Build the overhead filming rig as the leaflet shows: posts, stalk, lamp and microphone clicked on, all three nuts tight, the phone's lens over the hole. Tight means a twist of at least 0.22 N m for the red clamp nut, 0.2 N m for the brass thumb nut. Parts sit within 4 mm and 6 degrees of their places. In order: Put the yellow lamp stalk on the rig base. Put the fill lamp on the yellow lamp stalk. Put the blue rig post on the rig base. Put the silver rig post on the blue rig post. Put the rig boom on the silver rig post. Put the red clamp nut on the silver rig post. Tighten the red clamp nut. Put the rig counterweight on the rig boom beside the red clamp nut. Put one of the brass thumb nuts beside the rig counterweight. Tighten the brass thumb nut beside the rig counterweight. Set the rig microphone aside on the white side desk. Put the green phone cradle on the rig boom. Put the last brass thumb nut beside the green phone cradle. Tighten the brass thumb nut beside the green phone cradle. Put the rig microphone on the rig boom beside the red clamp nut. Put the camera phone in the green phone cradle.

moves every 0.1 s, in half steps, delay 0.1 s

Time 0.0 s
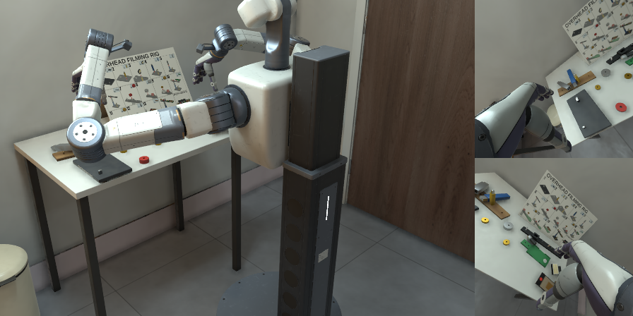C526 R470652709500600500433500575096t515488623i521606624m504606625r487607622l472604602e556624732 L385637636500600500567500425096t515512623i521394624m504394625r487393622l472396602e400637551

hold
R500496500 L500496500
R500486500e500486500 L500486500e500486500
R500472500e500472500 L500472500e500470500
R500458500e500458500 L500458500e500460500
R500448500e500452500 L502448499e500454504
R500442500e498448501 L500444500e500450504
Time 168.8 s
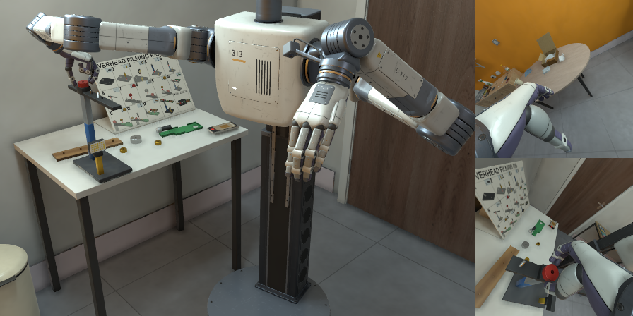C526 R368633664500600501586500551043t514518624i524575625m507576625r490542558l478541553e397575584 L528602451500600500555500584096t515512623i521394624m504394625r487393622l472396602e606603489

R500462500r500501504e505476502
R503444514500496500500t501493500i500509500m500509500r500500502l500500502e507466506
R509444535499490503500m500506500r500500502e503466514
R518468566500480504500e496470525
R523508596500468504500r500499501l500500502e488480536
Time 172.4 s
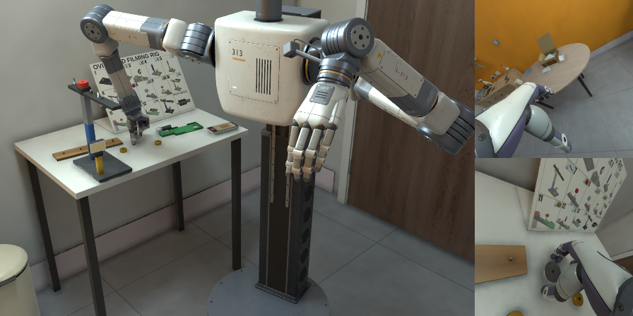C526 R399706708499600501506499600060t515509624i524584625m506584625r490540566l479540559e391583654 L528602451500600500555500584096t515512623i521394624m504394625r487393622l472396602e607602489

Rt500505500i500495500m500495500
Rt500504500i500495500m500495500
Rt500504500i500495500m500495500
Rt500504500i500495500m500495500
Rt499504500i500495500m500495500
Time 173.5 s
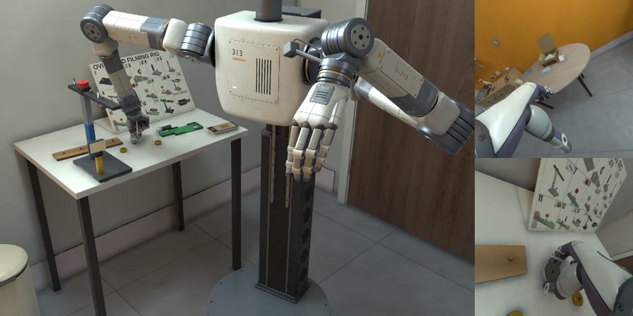C526 R399706708499600501506499600036t515519624i524571625m506570625r490540565l479540559e391583654 L528602451500600500555500584096t515512623i521394624m504394625r487393622l472396602e607602489

R501480502t502531491i498486497m499486495r500500497
R500460500t502531491i498484496m500484495r500500497l501500498
R500454500m500484494l501501498
R499460498r500500497l501501498
R502476499t502531490r500500497l500500498
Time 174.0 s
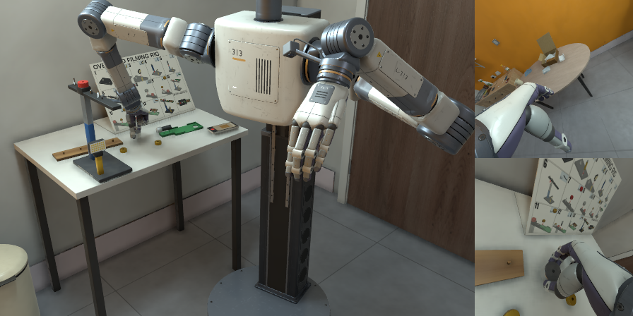C526 R399699708499600501506499600034t515521624i524570625m506570625r490540561l479540555e391578651 L528602451500600500555500584096t515512623i521394624m504394625r487393622l472396602e607602489

hold
Rr500501497l500500498
hold
R500498500
R493484498498504501500t503531490r499501499l500501499
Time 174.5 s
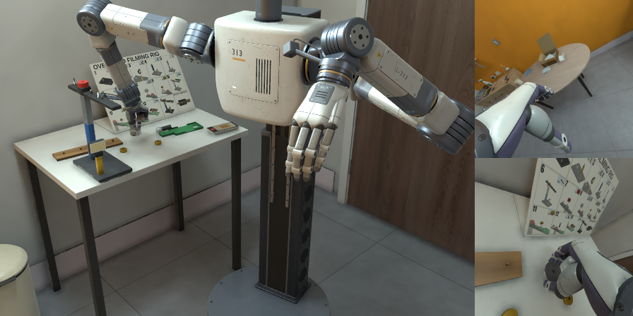C526 R399697708500600501506499600034t515521624i524570625m506570625r491541557l479540552e391576650 L528602451500600500555500584096t515512623i521394624m504394625r487393622l472396602e607602489

R483458495494512500500
R469426492490522502500
R455396489490530502500r500502499
R446380481490536502500
R438376472492538501500e493498355
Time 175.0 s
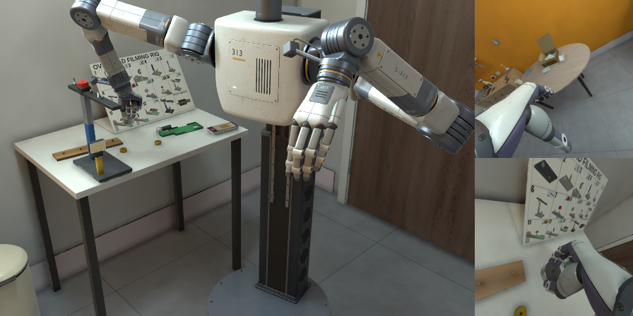C526 R392681707498600495522506597034t515521624i524570625m506570625r490543556l478541551e389568638 L528602451500600500555500584096t515512623i521394624m504394625r487393622l472396602e607602489

R438378465496540500500e502510371
R438378465499542498500e506516395
R440380465503544497500e507518416
R442380464505544496500e507514444
R441378460505544496500e506508464
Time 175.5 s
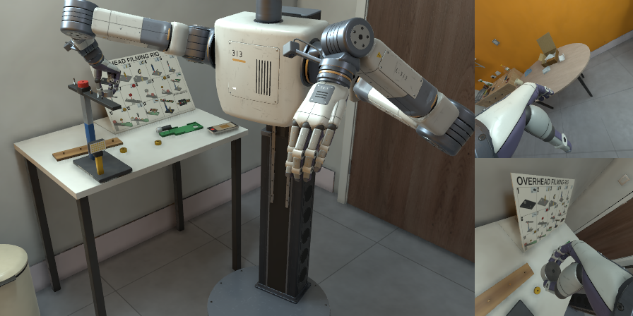C526 R377651698496600494555507583034t515521624i524570625m506570625r490543556l478541551e389570608 L528602451500600500555500584096t515512623i521394624m504394625r487393622l472396602e606603489

R442378459505544496500e503504484
R443386449506546493500e502502493
R442400436508546493500
R446434428506540493500e497506503
R456480433505532496500e496512501
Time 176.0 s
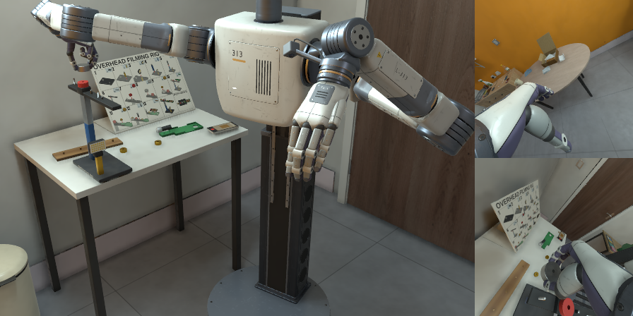C526 R362624685499600501583500556034t515521624i524570625m506570625r490543556l478541551e390572602 L528602451500600500555500584096t515512623i521394624m504394625r487393622l472396602e606603489

R471510451503522497500e496514501
R485522478
R497518497
R501512504
R501506502
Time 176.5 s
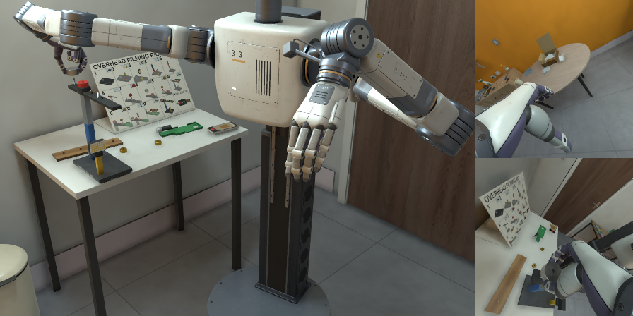C526 R357626676501600503589497545034t515521624i524570625m506570625r490543556l478541551e390575601 L528602451500600500555500584096t515512623i521394624m504394625r487393622l472396602e606603489

R500504500
hold
hold
hold
R502500499
R501504497498500501500
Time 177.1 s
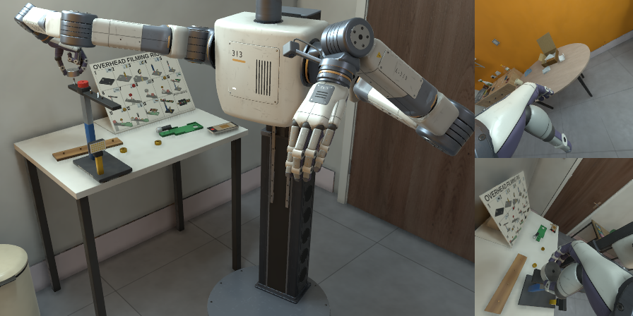C526 R357627676501600503589498545034t515521624i524570625m506570625r490543556l478541551e390576602 L528602451500600500555500584096t515512623i521394624m504394625r487393622l472396602e606603489

R501506497
R501506497
R502504499
R502506499501500502500
R502508499
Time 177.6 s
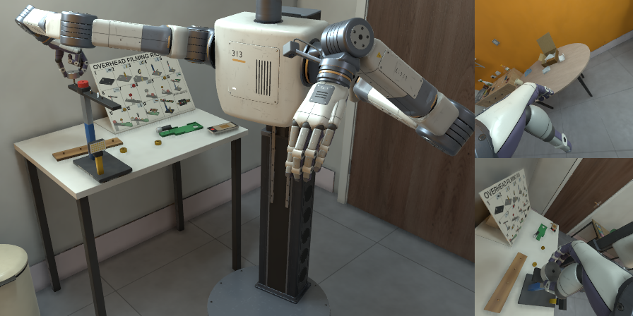C526 R357629676501600502589498546034t515521624i524570625m506570625r490543556l478541551e390576601 L528602451500600500555500584096t515512623i521394624m504394625r487393622l472396602e606603489

R500510500
R500510500
R500510500
R500508500
R500508500
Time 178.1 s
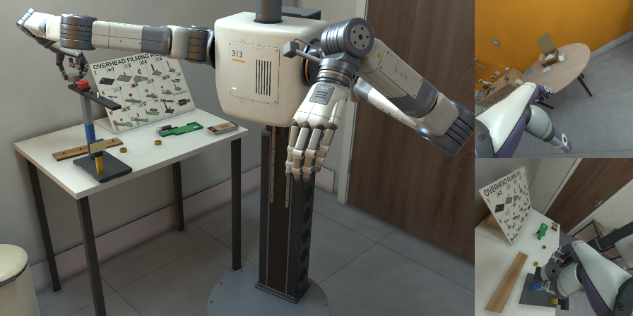C526 R357632676500600502589499545034t515521624i524570625m506570625r490543556l478541551e389578601 L528602451500600500555500584096t515512623i521394624m504394625r487393622l472396602e606603489

R500510500
R502510499
R502510499e500498500
R500508500
R500508500
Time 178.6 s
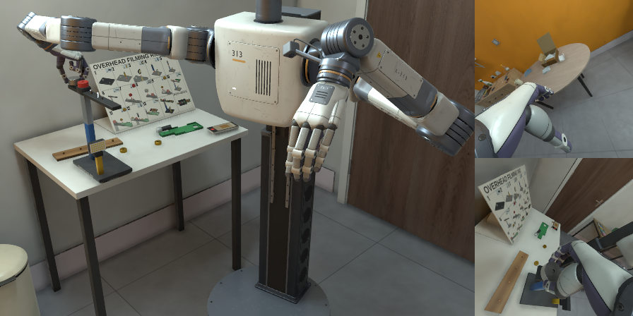C526 R357634676500600502589499546034t515521624i524570625m506570625r490543556l478541551e389579601 L528602451500600500555500584096t515512623i521394624m504394625r487393622l472396602e606603489

R500510500
R499510498
hold
hold
R500502500t502523494i498488497m500488496
Rt501508499i499496499m500496499
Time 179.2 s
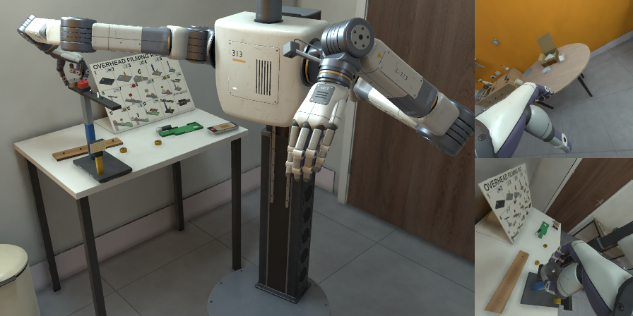C526 R357636676500600502589499545034t515521624i524570625m506571625r490543556l478541551e389579601 L528602451500600500555500584096t515512623i521394624m504394625r487393622l472396602e606603489

Rt500499500i500501500m500501500
Rt500497500i500503500m500503500
R500502500t500496500i500505500m500505500
Rt500494500i500508500m500508500r500498504l500499502
Rt500496500i500506500m500505500r500499503l500498505
Rt500499500i500503500r500498507l500499504
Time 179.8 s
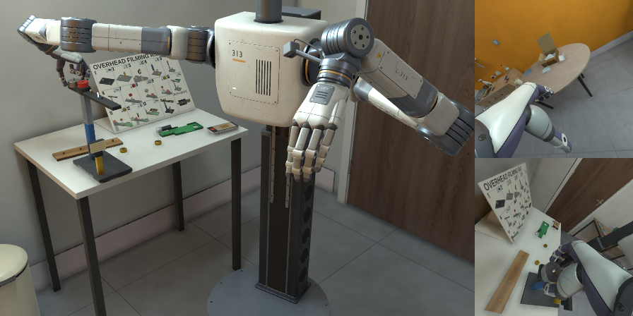C526 R357637676500600502589499545047t515515625i524577625m506578625r490542558l478541552e389580601 L528602451500600500555500584096t515512623i521394624m504394625r487393622l472396602e606603489

R500494500t500496500i500505500m500505500r500499504
R500472500t500495500i500505500m500506500l500500502
R503450503499500503500t500502500i500499500m501499500r500499504l501499504
R522444520494500513500t501512499i500493500m500493499r500499503l501499503e509452501
R544456544491500527500t500505500i500496500m500496500r500500503l501500502e514434503
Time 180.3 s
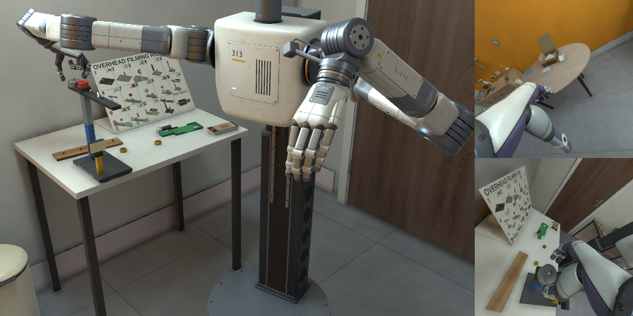C526 R357630676499600502589500546053t515513625i524581625m506581625r490540564l478539558e389578601 L528602451500600500555500584096t515512623i521394624m504394625r487393622l472396602e606603489

R572494567484500544500t500503500i500498500m500498500e517426511
R589534580482498556500t501513498i499493499m500493499r500500499l500500499e517424530
R597568579483496557500t500499500i500499500m501500500r500500501l500500501e516426554
R593586568487494556500t500497500i500499500m500499500e515430582
R590602554492498554500m500502501r500500501l500500501e515438605
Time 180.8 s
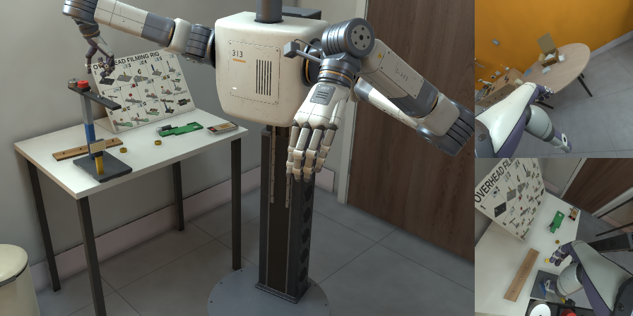C526 R375635692459590487579542544036t516523624i523574625m507575625r490540566l479539559e393560607 L529602451500600500555500584096t515512623i521394624m504394625r487393622l472396602e606603489

R586610543499504549500i500501500e517452626
R577608529504510541500e514478625
R572604520507516536500e504510616
R562598511511524530500e493544590
R559596504518534525500e477572560
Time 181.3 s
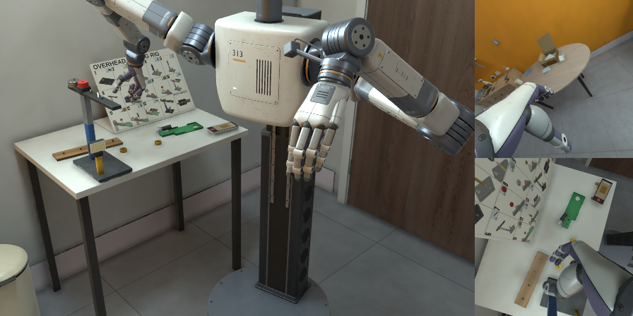C526 R393660701427568492560569540043t515518624i523576625m506576625r490540566l478539560e397551636 L529602451500600500555500584096t515512623i521394624m504394625r487393622l472396602e606603489

R553590500520540520500e475584541
R547580495522550513500
R538570492521560505500
R527554488516564496500
R518544485509566490500
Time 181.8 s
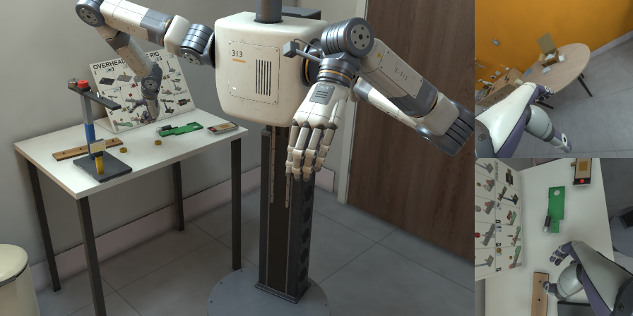C526 R405681702425557534566570527043t515518624i523576625m506576625r490540566l478539560e392568646 L528602451500600500555500584096t515512623i521394624m504394625r487393622l472396602e606603489

R505530483498564484500
R496520482489564481500
R490512484478560480500
R484508487469556479500
R481506490461552480500
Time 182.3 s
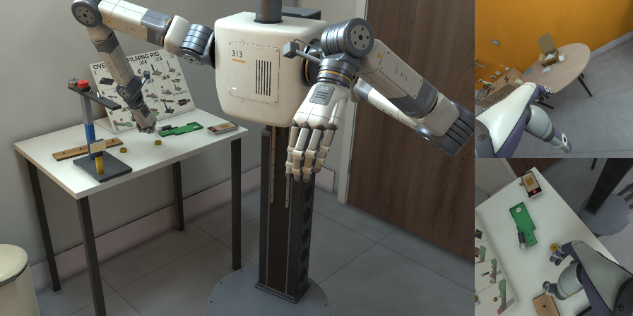C526 R407687698461570560579559482043t515518624i523576625m506576625r490540566l478539560e391567640 L528602451500600500555500584096t515512623i521394624m504394625r487393622l472396602e606603489

R479506489456546480500
R474508488451542482500e519508563
R469510486448540485500e505536547
R461516480445538490500e497554537
R457522475447538494500e496566536
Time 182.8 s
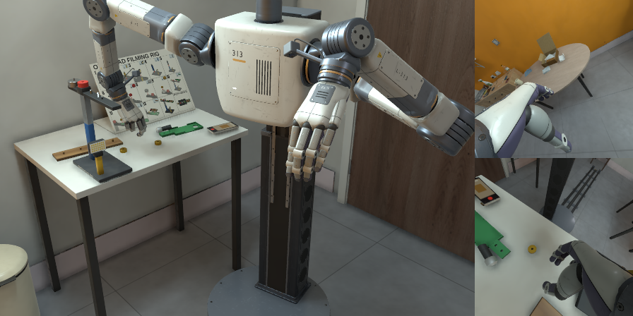C526 R401690694493593535569530434043t515518624i523576625m506576625r490540566l478539560e396566655 L528602451500600500555500584096t515512623i521394624m504394625r487393622l472396602e606603489

R455528470452536496500e498574535
R458528468461534499500e505564537
R469522475472526500500
R480514482483518500500
R490506491492508501500
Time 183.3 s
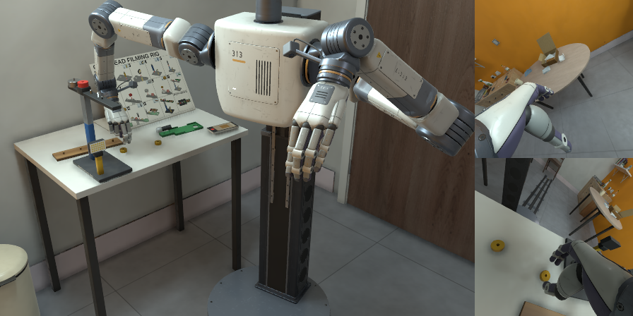C526 R392696686500600502548502412043t515518624i523576625m506576625r490540566l478539560e396581664 L528602451500600500555500584096t515512623i521394624m504394625r487393622l472396602e606603489

R496504495496504501500
hold
hold
hold
R499516503
R499532503
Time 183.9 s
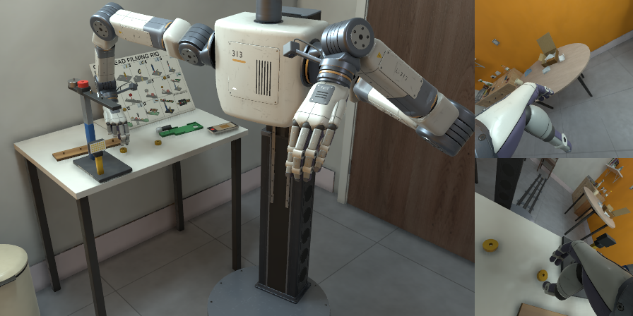C526 R391697685500600500545500411043t515518624i523576625m506576625r490540566l478539560e396583665 L528602451500600500555500584096t515512623i521394624m504394625r487393622l472396602e606603489

R498538501
R498534501502500499500
R500530500
R500524500
R500514500
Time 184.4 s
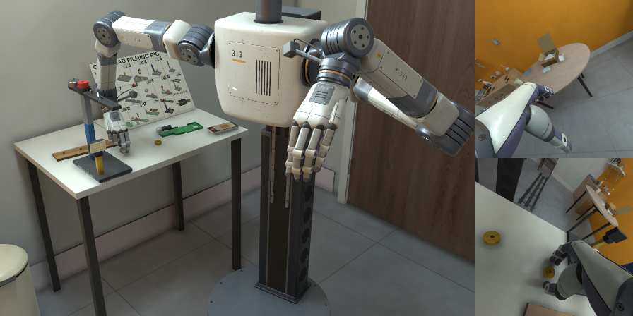C526 R390706686500600500545500411043t515518624i523576625m506576625r490540566l478539560e398590668 L528602451500600500555500584096t515512623i521394624m504394625r487393622l472396602e606603489

hold
hold
Rt500505500i500495500m500495500
hold
Rt500505500i500495500m500495500
Rt500504500i500495500m500495500
